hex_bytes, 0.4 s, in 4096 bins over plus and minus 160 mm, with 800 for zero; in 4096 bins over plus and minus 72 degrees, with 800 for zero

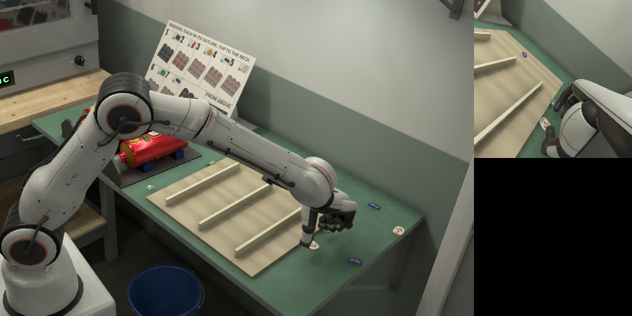R 264 918 1067, 1 100 2, 57 -2 82, 23, tips 24 36 155, 24 98 157, 9 62 105, -14 57 94, -30 56 85. Base. Camera 949, 4 55 84, 100 -7 0

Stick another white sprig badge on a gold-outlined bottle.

7FB7C59608028007F1D47800800800800800800800800800800800800800800800800800800
